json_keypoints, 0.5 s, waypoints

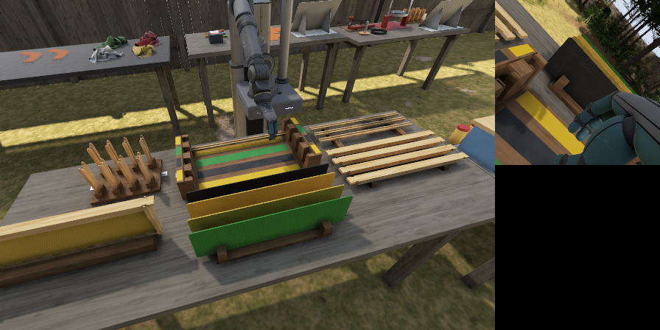R 483 -92 118, 10 1 -100, 99 -3 10, 28, tips 13 19 104, 18 59 105, 3 60 105. Base. Camera 1129 -328 613, -71 16 -69, 25 97 -3
{"arm": {"points": [471.2, -92.5, 237.0, 459.4, -91.1, 115.3, 506.7, -92.3, 120.0], "thumb": [12.7, 19.5, 104.4], "index": [17.9, 59.5, 105.5], "middle": [3.3, 59.9, 105.5]}, "base": [0.0, 0.0, 0.000]}

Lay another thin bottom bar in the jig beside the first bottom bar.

{"arm": {"points": [544.1, 86.1, 239.9, 528.4, 86.5, 118.6, 575.5, 86.0, 121.7], "thumb": [12.6, 19.8, 104.5], "index": [18.0, 59.3, 105.2], "middle": [3.2, 59.3, 105.4]}, "base": [0.0, 0.1, 0.000]}
